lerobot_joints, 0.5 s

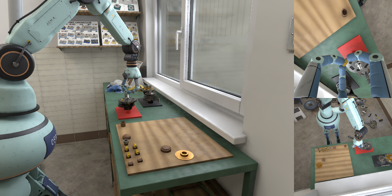R joints -30 33 95 -6 45 -81, 445 267 158, 0 0 -100, -42 91 0, 13, tips 0 -5 130, 18 8 132, -17 8 132. Torso joints 280. Base. Camera 257 -753 403, 25 93 -26, 97 -26 -2
{"j1.pos": -30.3, "j2.pos": 33.5, "j3.pos": 95.3, "j4.pos": -5.8, "j5.pos": 44.9, "j6.pos": -80.9, "grip.pos": 9, "thumb_x.pos": 0.0, "thumb_y.pos": -4.6, "thumb_z.pos": 130.0, "index_x.pos": 17.8, "index_y.pos": 8.3, "index_z.pos": 131.8, "middle_x.pos": -17.5, "middle_y.pos": 8.0, "middle_z.pos": 131.8, "t1.pos": 280.0, "forward.pos": 0.0, "left.pos": 0.0, "turn_left.pos": 0.0}

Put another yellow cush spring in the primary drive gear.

{"j1.pos": -34.3, "j2.pos": 41.5, "j3.pos": 86.5, "j4.pos": -5.7, "j5.pos": 45.6, "j6.pos": -86.1, "grip.pos": 0, "thumb_x.pos": 0.0, "thumb_y.pos": -3.1, "thumb_z.pos": 129.2, "index_x.pos": 10.8, "index_y.pos": 6.3, "index_z.pos": 128.5, "middle_x.pos": -10.4, "middle_y.pos": 6.2, "middle_z.pos": 127.9, "t1.pos": 280.0, "forward.pos": -0.1, "left.pos": 0.2, "turn_left.pos": 0.0}
